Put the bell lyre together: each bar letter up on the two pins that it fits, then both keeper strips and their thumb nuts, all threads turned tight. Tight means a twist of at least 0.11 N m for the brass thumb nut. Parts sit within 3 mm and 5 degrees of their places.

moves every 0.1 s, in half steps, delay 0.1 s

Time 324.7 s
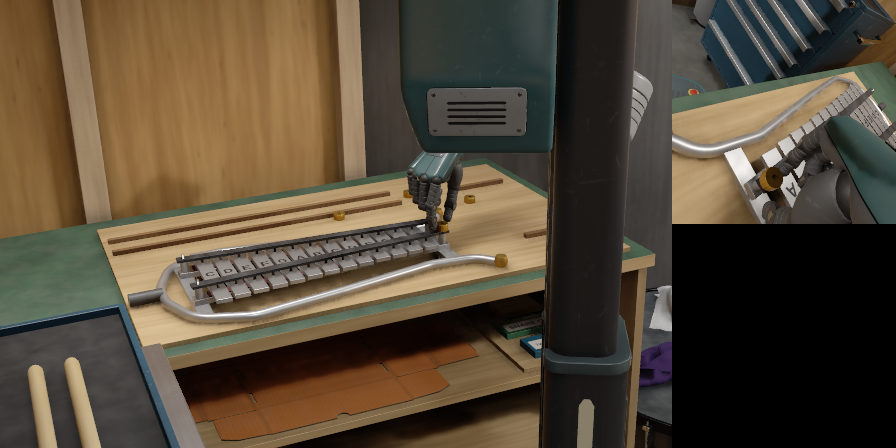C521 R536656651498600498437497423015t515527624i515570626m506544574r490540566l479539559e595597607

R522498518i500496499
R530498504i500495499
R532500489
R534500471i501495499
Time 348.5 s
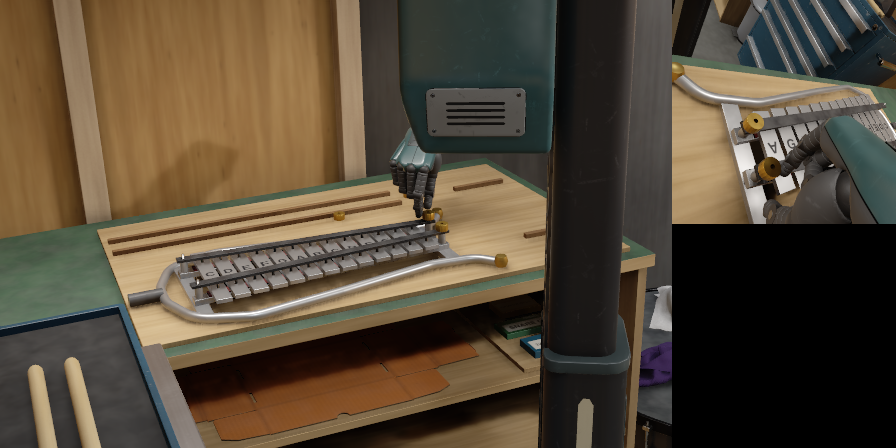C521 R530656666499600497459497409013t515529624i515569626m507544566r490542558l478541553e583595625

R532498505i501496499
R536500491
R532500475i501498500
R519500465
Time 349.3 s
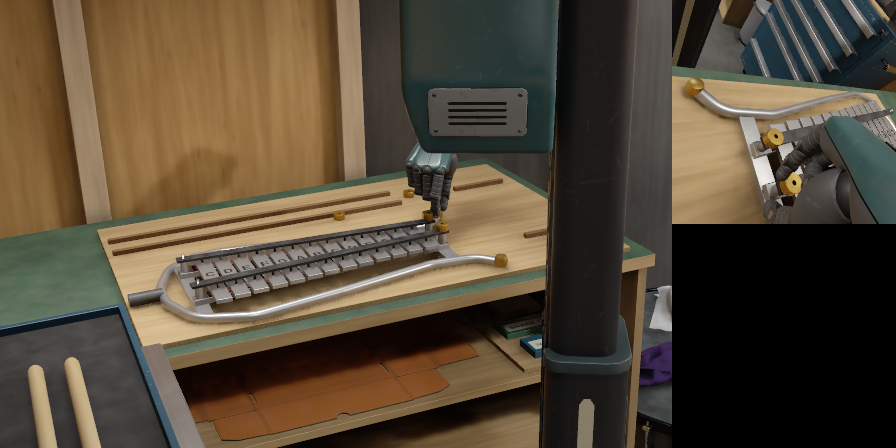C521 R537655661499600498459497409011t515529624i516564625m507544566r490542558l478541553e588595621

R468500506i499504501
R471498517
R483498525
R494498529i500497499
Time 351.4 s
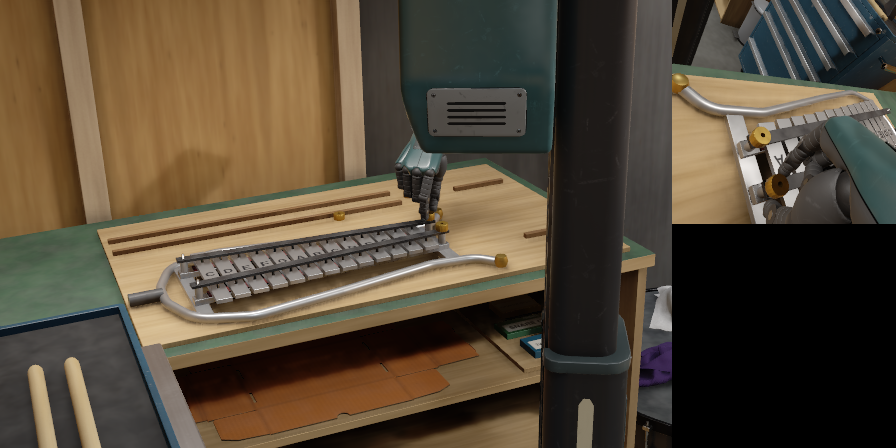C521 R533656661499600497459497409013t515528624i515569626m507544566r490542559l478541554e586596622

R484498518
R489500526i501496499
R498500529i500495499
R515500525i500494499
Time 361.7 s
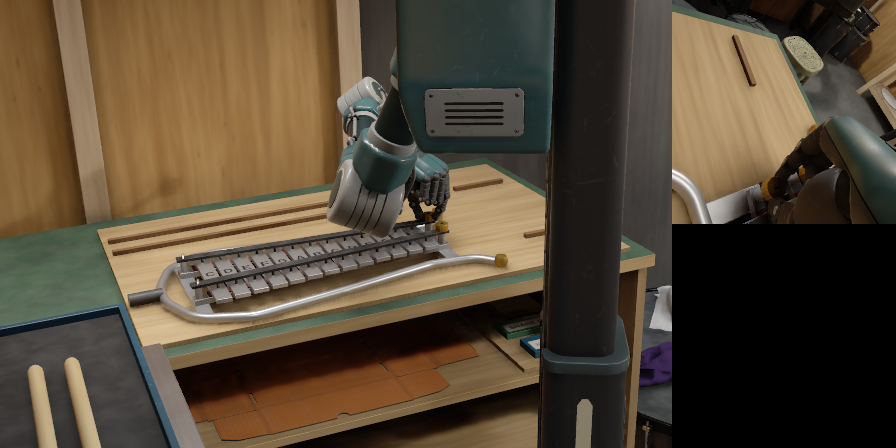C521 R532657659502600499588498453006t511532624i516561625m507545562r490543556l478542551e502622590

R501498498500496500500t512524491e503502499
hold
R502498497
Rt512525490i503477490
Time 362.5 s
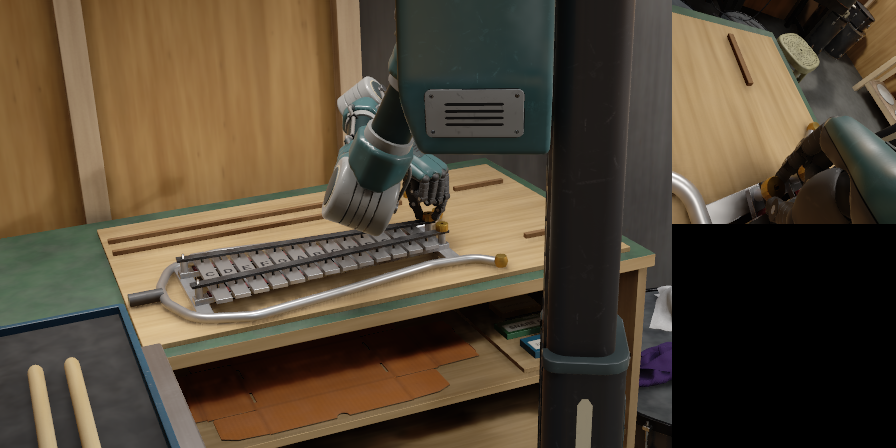C521 R531657659502600499588497453006t514532624i516561625m507545562r490543556l478542551e502622589

R503498499500522500500e461472525
R501500498500522500500e461472525
R501500498500514500500
hold
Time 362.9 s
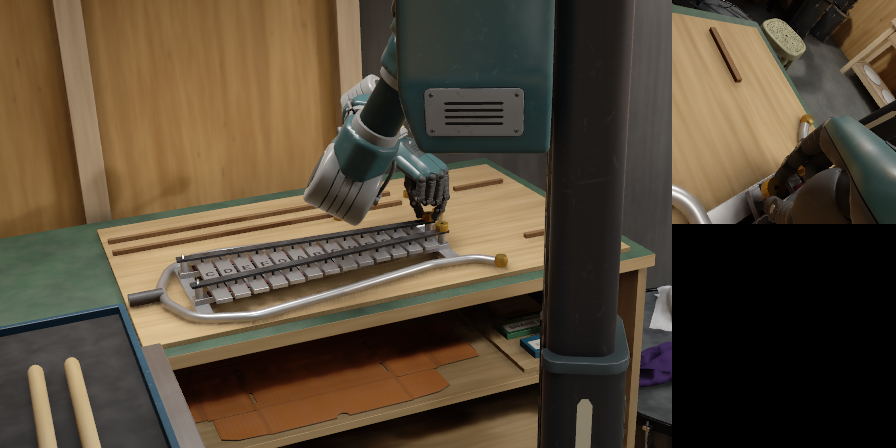C521 R531657659502600498581498441006t515532624i516561625m507545562r490543556l478542551e494617593

hold
Rt507518494i502484494
Rt502505499i500495499
Rt500499500i500501500
Rt500499500i500501500
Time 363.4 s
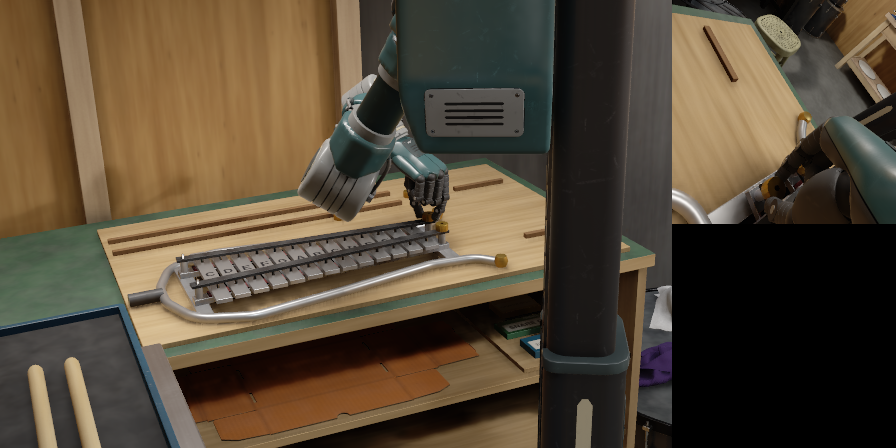C521 R531657659502600498580497440008t515531624i516562625m507545562r490543556l478542551e494617593

Rt501498500i500502500
R502498497t501498500i500502500
Rt501496500i500504500
Ri500503500m500500501
Rm500499505r500499502l500500503
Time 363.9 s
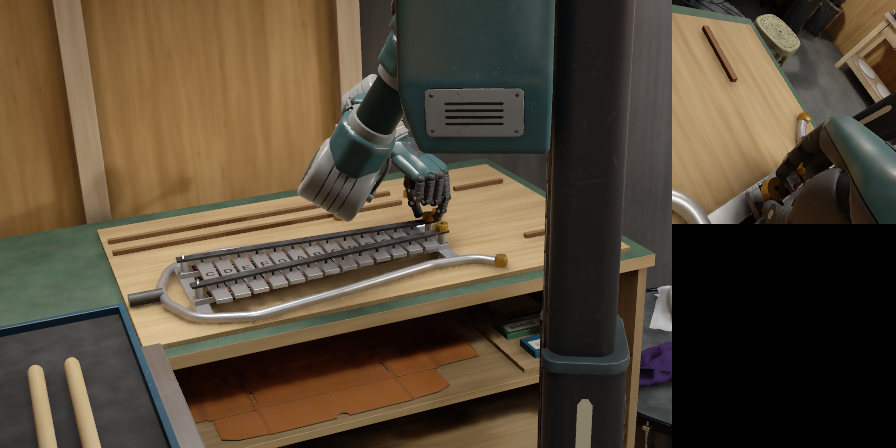C521 R532657659502600498580497440014t515527624i516566625m507545562r490543556l478542551e494617593

Rt500499500i499501500m500499506r500498506l501498505
Rm500500506r500498504l501497504
Rm500500506r500498506l501498504
R501496498m500499505r500499505l500499504
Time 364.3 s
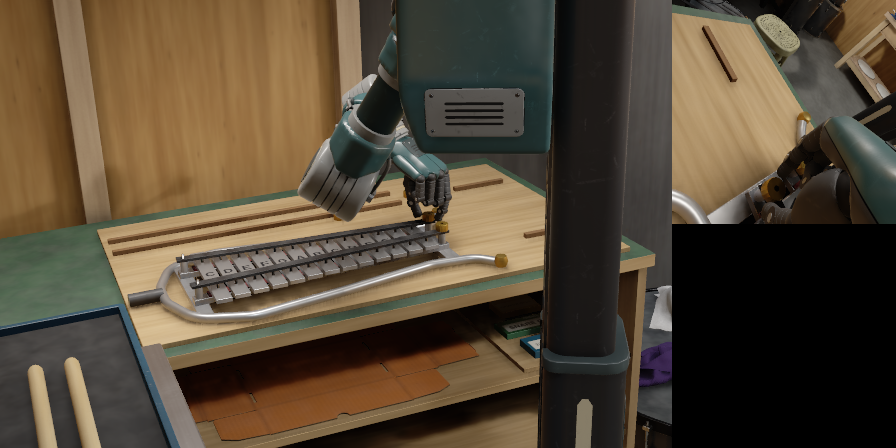C521 R532657659502600498580497440015t515526624i515568625m507544569r490541561l479539556e494617593

R500482500l500500503e482486510
R500468507500498500500m499500502e468474518
R498462529500488500500r500500501e461464533
R498464553500474500500e463460541
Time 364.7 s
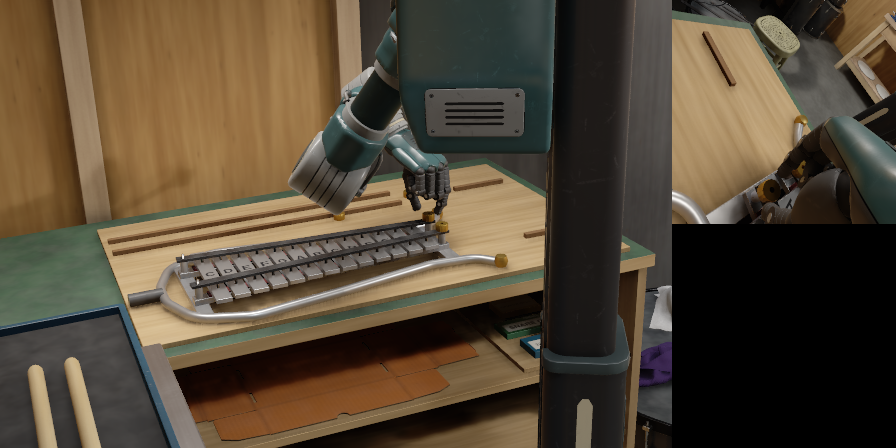C521 R531653660502600498581497441015t515526624i515568625m506543573r490540565l478539559e491615595

R496476563500456500500e464460532
R497490562500442500500e476476513
R496498556500436500500e497498498
R497498552503434499500
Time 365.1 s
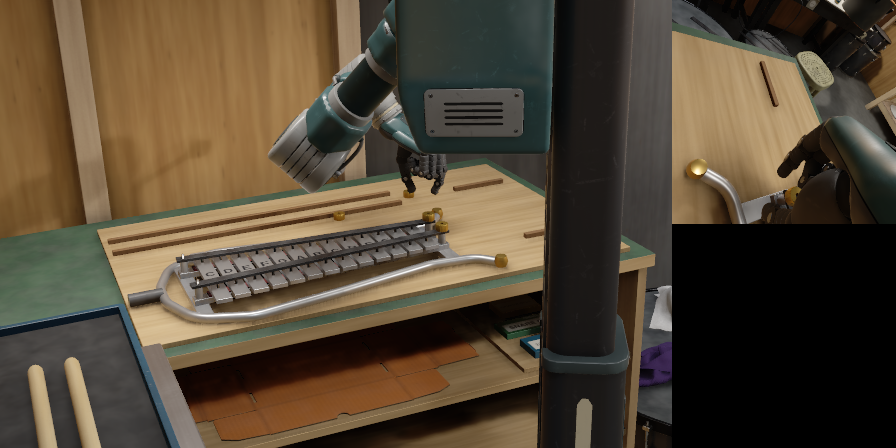C521 R530649673502600498595498469015t515526624i515568625m506544574r490540566l478539559e484608600

R497498552503434499500e533530488
R497500552503434499500e538532491
R498500553502434501500e537528497
R497500552502434501500
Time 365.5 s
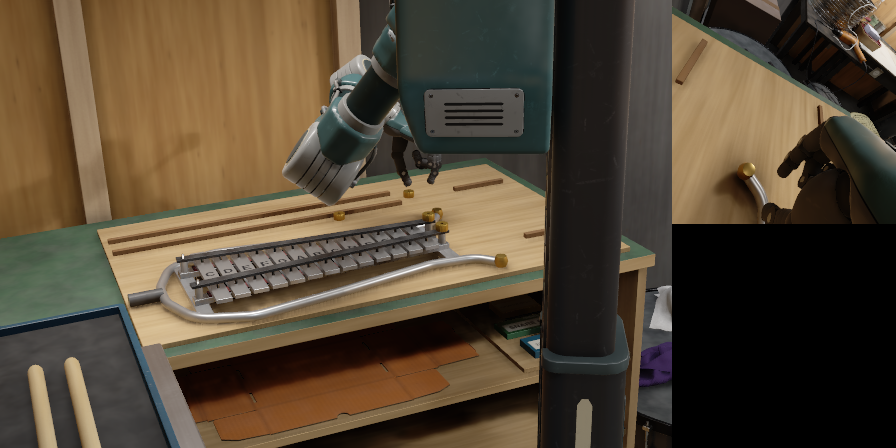C521 R529649685502600499598498520015t515526624i515568625m506544574r490540566l478539559e491613598

R498498553502434501500
R497498552502434501500
R498498553502434501500
R497498552502434501500
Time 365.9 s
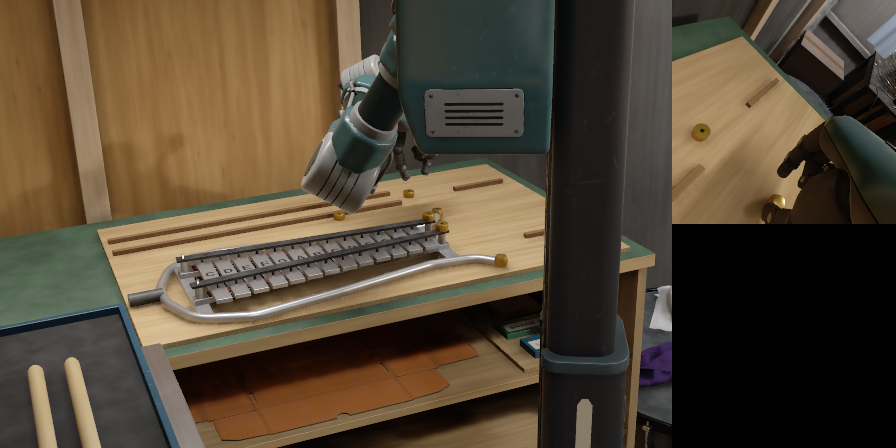C521 R529649695502600500582498557015t515526624i515568625m506544574r490540566l478539559e495616599

R498498553502434501500
R498498553502434501500
R498500553502434501500
R497502552502434501500
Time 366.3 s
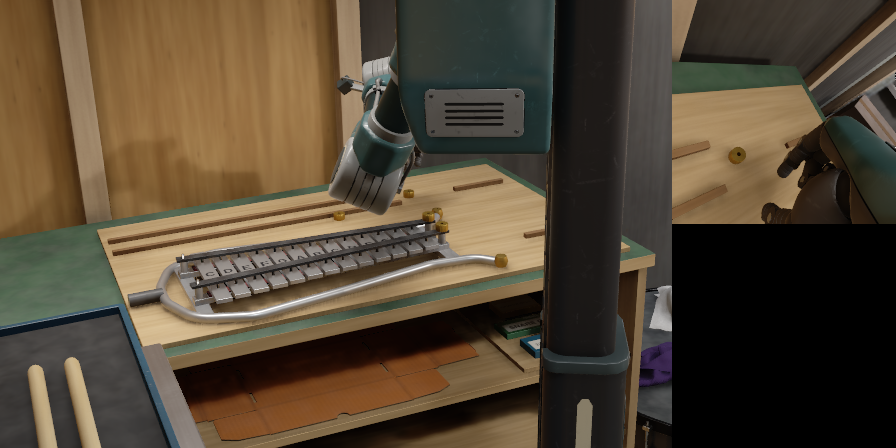C521 R528649706502600501549498587015t515526624i515568625m506544574r490540566l478539559e505619603

R497508552502434501500
R499518548502436501500
R499540539501444503500
R499554528501456503500
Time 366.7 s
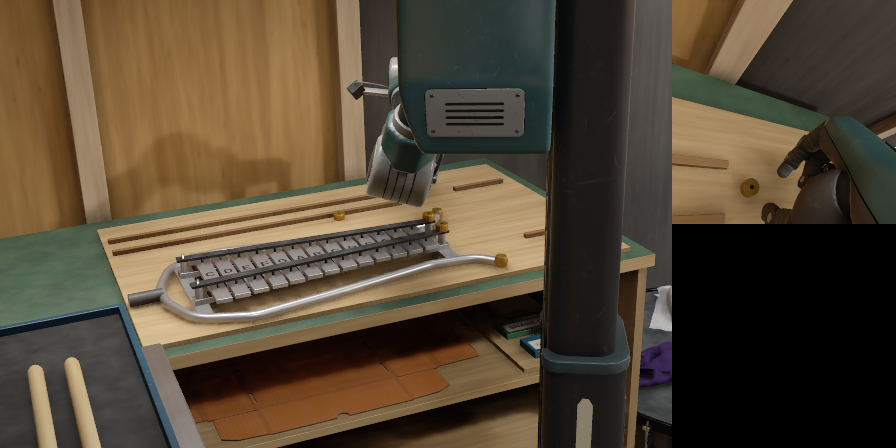C521 R527653718501600502502498600015t515526624i515568625m506544574r490540566l478539559e521620612

R499556513501474503500
R501542503
R500522496502498501500
R500508496
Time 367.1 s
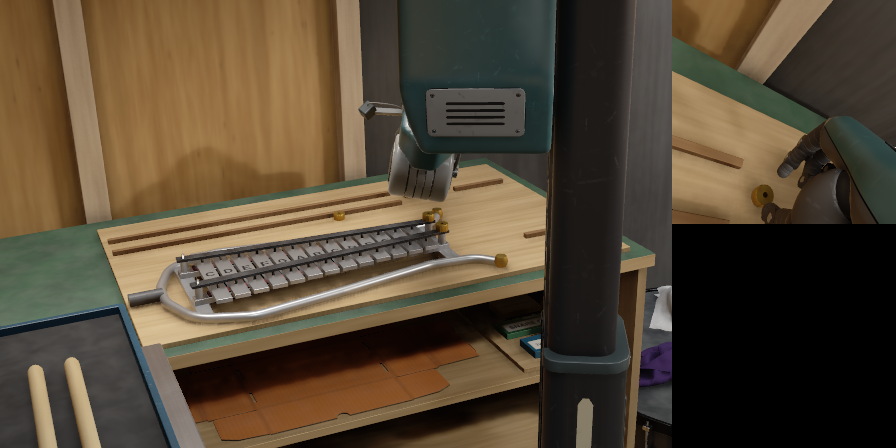C521 R527662720500600502491498600015t515526624i515568625m506544574r490540566l478539559e526621613

hold
hold
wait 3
R504496498
hold
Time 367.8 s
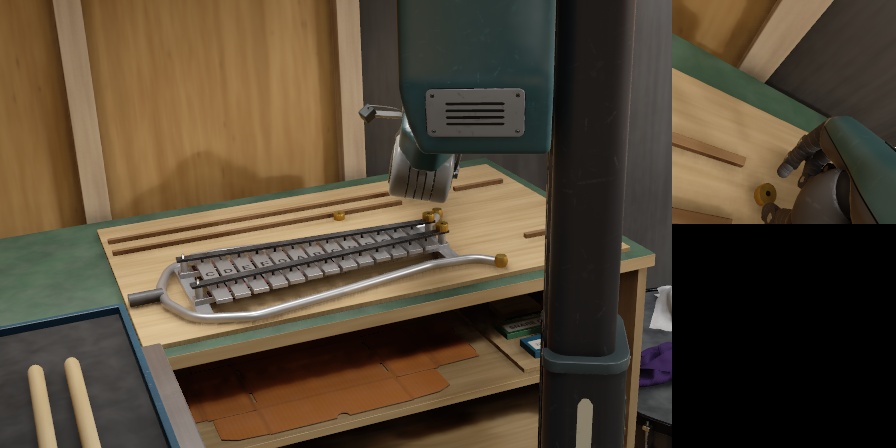C521 R527662720500600502490498600015t515526624i515568625m506544574r490540566l478539559e526621613

hold
hold
R499500497
R501504498
R501508498
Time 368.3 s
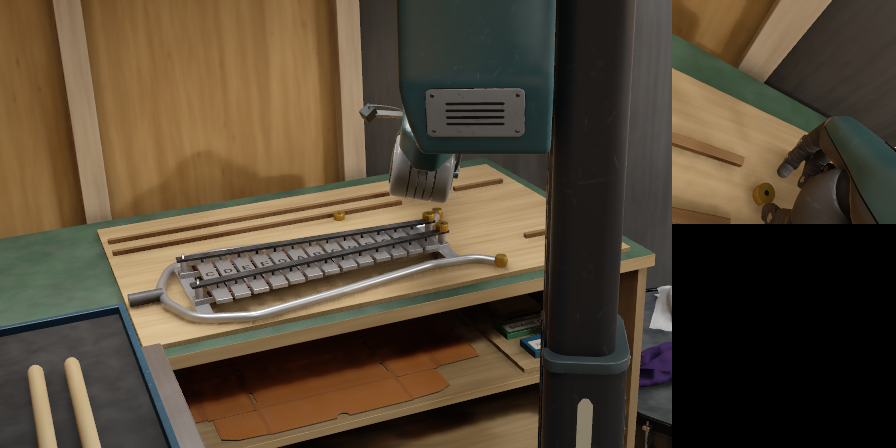C521 R527662720500600502490498600015t515526624i515568625m506544574r490540566l478539559e526621613

R503510499
R501512498
R501512498
R499510497
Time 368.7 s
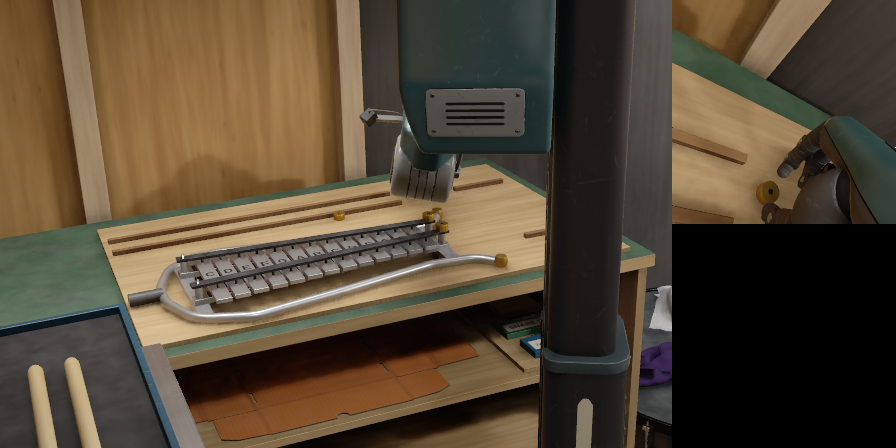C521 R527665720500600502490498600015t515526624i515568625m506544574r490540566l478539559e526621613

R499510497
R501510498
R501510498
R501508498
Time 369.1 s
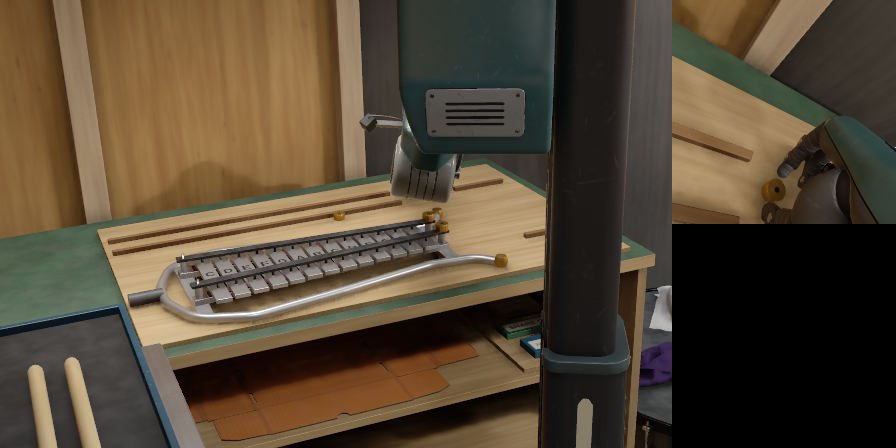C521 R527667720500600502490498600015t515526624i515568625m506544574r490540566l478539559e526621613

R501508498
R501498498
hold
R499498497
